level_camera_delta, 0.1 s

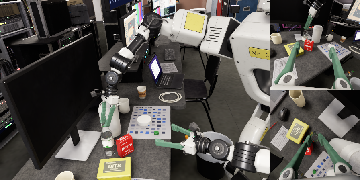R -218 623 881, -29 93 -23, -62 0 79, 25. L 86 610 730, -73 18 66, 67 0 74, 115. Camera 833, -4 45 89, 100 9 0

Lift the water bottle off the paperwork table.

R500493500500500500477 L500500500
